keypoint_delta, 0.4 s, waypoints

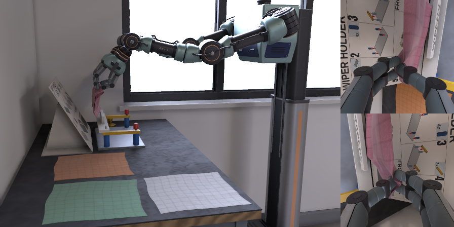R -331 181 1629, -52 80 -31, -78 -59 -19, 0, tips 0 -8 145, 12 3 147, -12 2 147. L -293 180 1468, -61 79 4, 78 59 19, 0, tips 0 6 145, 12 -3 147, -12 -4 146. Base. Camera 426, 0 19 98, 100 -1 0

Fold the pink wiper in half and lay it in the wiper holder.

R486522496488492497484483495t500531480i500475485m500476485 L486520496488493498483484496t500469479i500527483m500524486 B500500500
